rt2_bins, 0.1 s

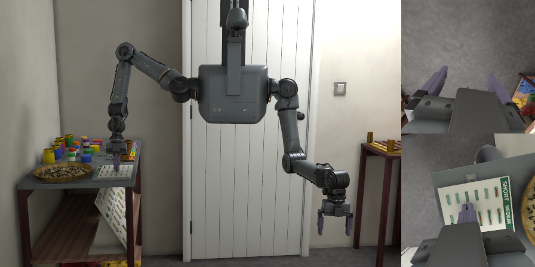R 110 -548 885, 34 5 -94, 16 -99 0, 2. L 502 383 762, 0 0 -100, 0 -100 0, 94. Base. Camera 2040 -65 1439, -98 -4 -19, -4 100 1

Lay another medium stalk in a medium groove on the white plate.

0 122 134 127 128 128 128 255 128 128 128 128 128 128 0 128 128 128
